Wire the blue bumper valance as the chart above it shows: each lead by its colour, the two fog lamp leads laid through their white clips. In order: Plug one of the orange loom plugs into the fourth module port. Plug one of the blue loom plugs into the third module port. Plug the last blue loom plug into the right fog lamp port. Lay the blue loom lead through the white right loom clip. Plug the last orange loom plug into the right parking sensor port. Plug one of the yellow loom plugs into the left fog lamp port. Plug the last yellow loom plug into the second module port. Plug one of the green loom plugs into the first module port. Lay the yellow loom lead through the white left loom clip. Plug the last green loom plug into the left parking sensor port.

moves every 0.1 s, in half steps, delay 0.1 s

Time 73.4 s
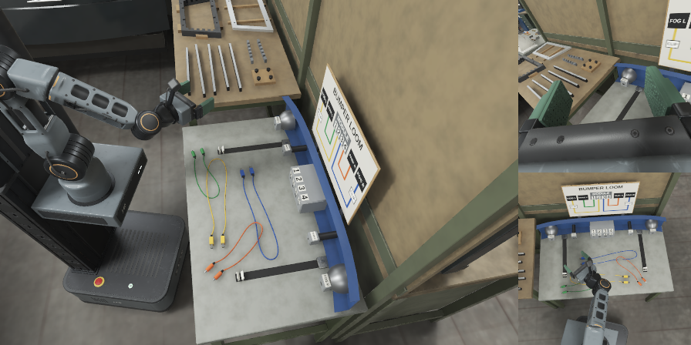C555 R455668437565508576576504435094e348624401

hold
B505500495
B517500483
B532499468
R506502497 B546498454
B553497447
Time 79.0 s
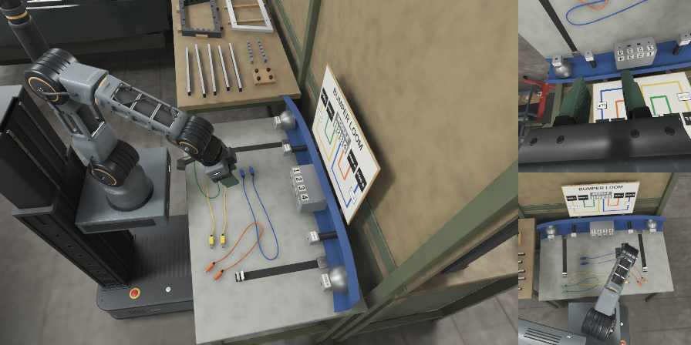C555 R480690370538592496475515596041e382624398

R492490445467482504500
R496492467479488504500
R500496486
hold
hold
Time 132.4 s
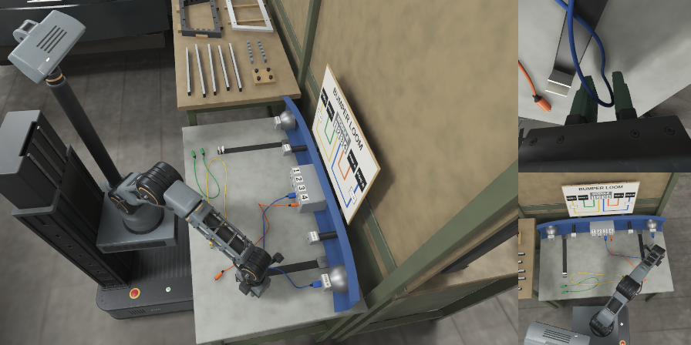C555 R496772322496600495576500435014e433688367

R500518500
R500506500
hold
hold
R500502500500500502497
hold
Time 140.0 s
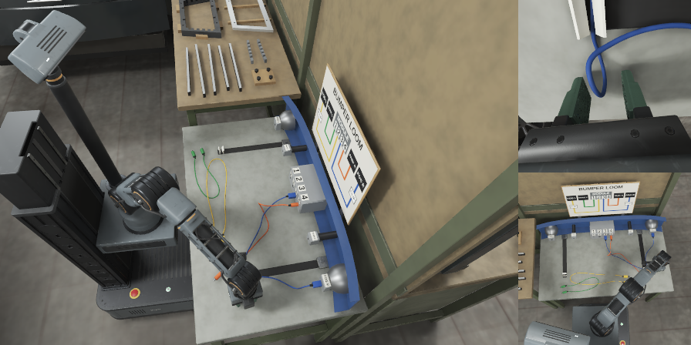C555 R491770313500600500597500525042e429688363

R496438496500508500500
R498450496500506500500
R498470498
hold
hold
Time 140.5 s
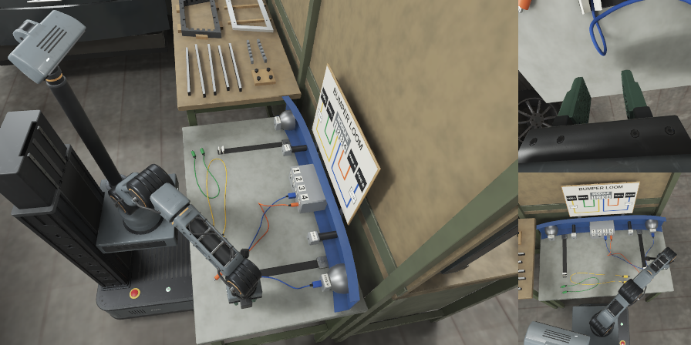C555 R490757312500600500598500519042e427686364

hold
R491496511494516495500
R479490524489532491500
R466484536485546486500
R459488544486558484496
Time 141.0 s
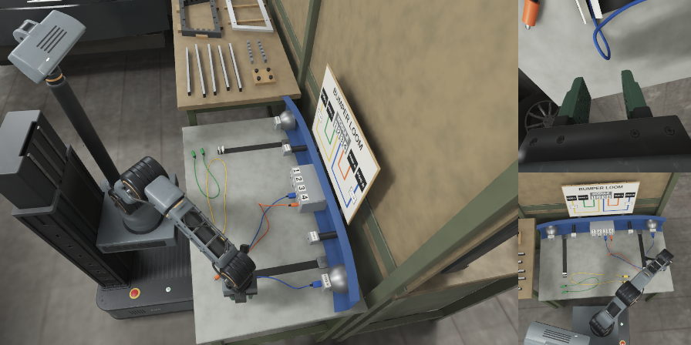C555 R485755318507599491599493493042e421679371

R452496549491564489500
R450506553496566498490
R450520551501564508500
R452528549502560516486
R459528540504550519500
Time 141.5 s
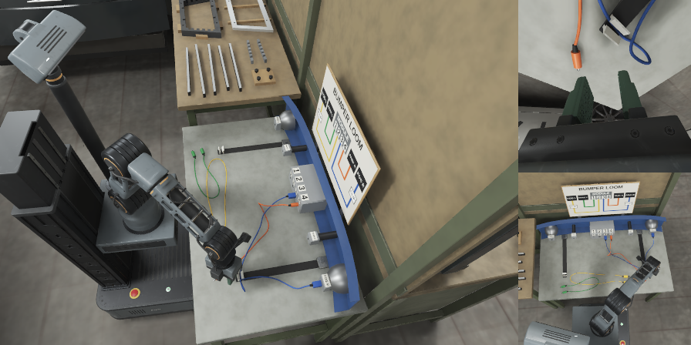C555 R473759330499599487583494444028e411673381

R468520531502538516500
R484512516501520508500
R495504506
hold
R500500500500500502500
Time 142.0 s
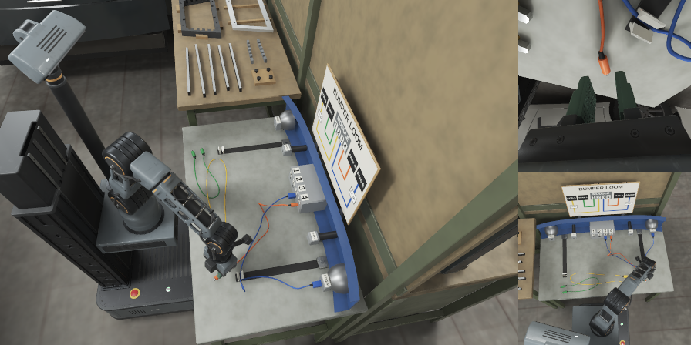C555 R469761334490599489572500430028e412673381

R500500500
R500500500500500500500
R500502500
R502522502500496500500
R504540502500490500500
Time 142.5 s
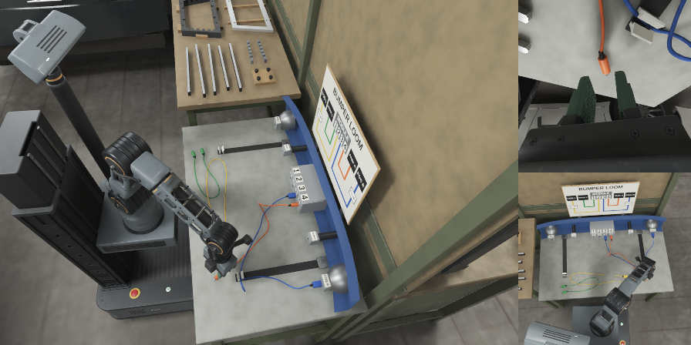C555 R469763334489599488572500431028e412673381

R504546502
R502540502500496500500
R502534502
R500528500500498498500
R500516500
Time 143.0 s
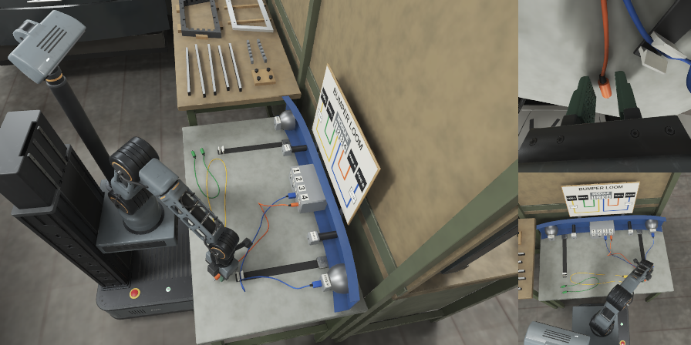C555 R470774335490599488575500434028e417675378

hold
hold
R500502500500500500472
hold
hold
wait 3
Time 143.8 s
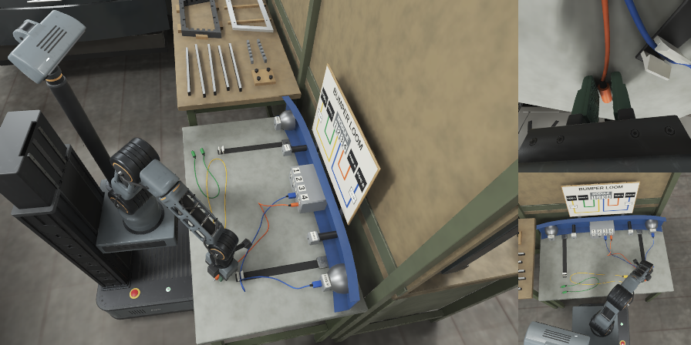C555 R470774335490599488575500434014e417675378

hold
hold
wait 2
R500474500
R504446502500496500500
R521434512501476494500
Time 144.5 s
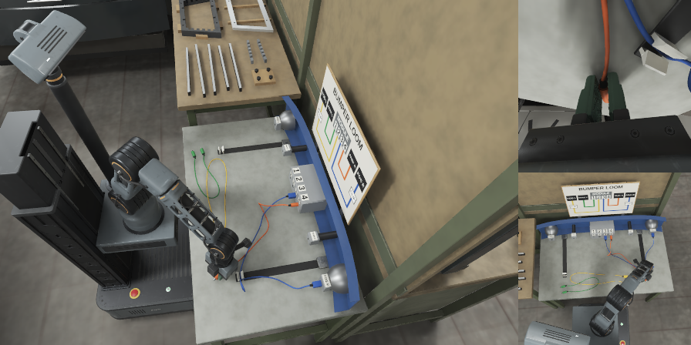C555 R470769335491599488576500435012e414674380

R538442522501456488500
R549460532500442486500
R553478534496436483500
R556490536494434483500
R554492536492434483500
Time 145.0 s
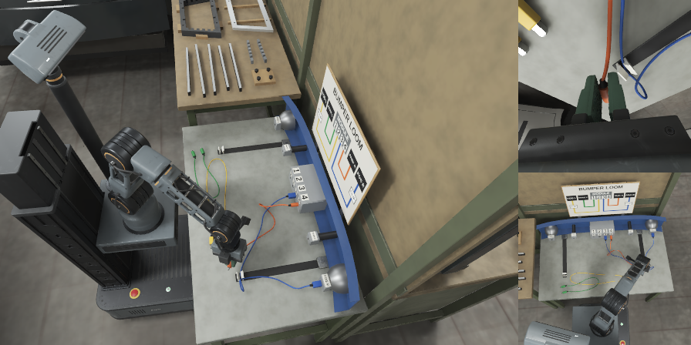C555 R482759343510598486597488481012e410672385

R555492534487432487500
R555492532487432489500
R555494530487432492500
R555496528484434496500
R553498528484434500500
